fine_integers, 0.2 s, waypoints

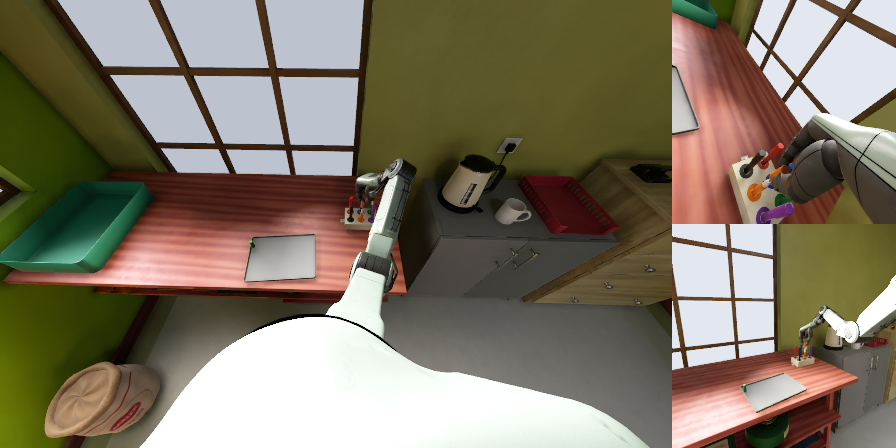R 693 -334 966, 1 4 -100, 96 26 2, 1, tips 20 43 148, 22 72 150, 8 54 76, -13 52 67. Camera 102 -23 1650, 59 -19 -79, -30 -95 0
69254,-33377,96558,-18931,-24817,-540,63,1990,4323,14828,2187,7185,14956,825,5407,7602,-1335,5218,6690

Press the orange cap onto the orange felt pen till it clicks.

69068,-33429,95743,-19011,-24916,-668,0,2194,5933,14308,2409,5671,14431,822,5358,7622,-1331,5146,6737
